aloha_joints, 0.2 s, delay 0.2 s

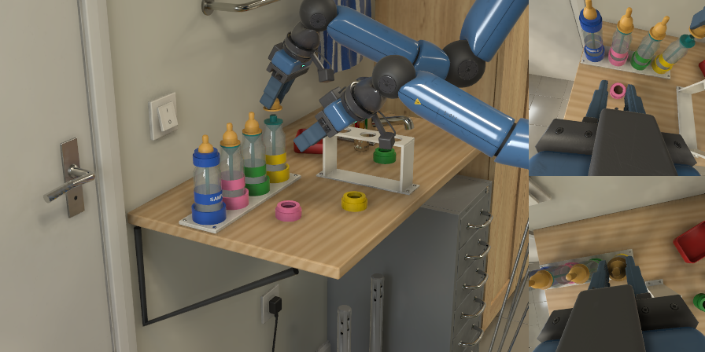R joints -17 23 95 -18 -94 32, 636 -114 189, 47 -17 -87, -34 -94 0, 29. L joints -11 -8 124 8 -66 -9, 523 104 179, 72 -26 -64, -34 -94 0, 29. Torso joints 800. Base. Camera 260 1647 731, 20 -91 -37, -98 -21 -2
[-0.186, -0.144, 2.158, 0.134, -1.150, -0.162, 0.31, -0.301, 0.402, 1.664, -0.308, -1.633, 0.562, 0.31, 0.800, 0.000, 0.000, 0.000]

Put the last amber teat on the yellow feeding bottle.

[-0.186, -0.144, 2.158, 0.133, -1.150, -0.162, 0.31, -0.298, 0.381, 1.627, -0.305, -1.577, 0.577, 0.30, 0.800, 0.000, 0.000, 0.000]
